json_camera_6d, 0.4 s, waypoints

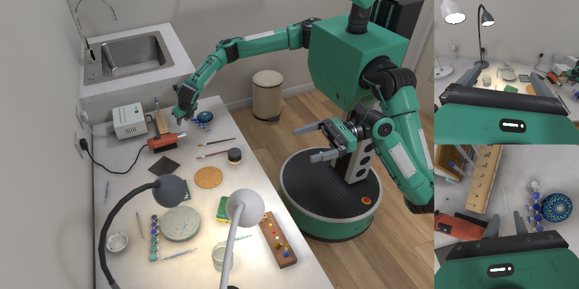R -162 -111 1442, -21 48 85, 71 -52 47, 32. L 249 0 869, -96 27 -2, -19 -62 77, 110. Base. Camera 1697, -8 -74 -67
{"right": {"position": [-0.162, -0.111, 1.442], "rotation": [-0.669, -0.706, 0.230, 0.713, -0.523, 0.467], "gripper": 0.032}, "left": {"position": [0.249, 0.000, 0.869], "rotation": [-0.196, -0.740, -0.643, -0.186, -0.616, 0.766], "gripper": 0.110}, "base": [0.000, 0.000, 0.000]}

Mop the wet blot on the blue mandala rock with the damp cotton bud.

{"right": {"position": [-0.180, -0.080, 1.499], "rotation": [-0.667, -0.708, 0.233, 0.715, -0.519, 0.469], "gripper": 0.032}, "left": {"position": [0.250, 0.000, 0.868], "rotation": [-0.195, -0.741, -0.642, -0.186, -0.615, 0.766], "gripper": 0.110}, "base": [0.000, 0.000, 0.000]}
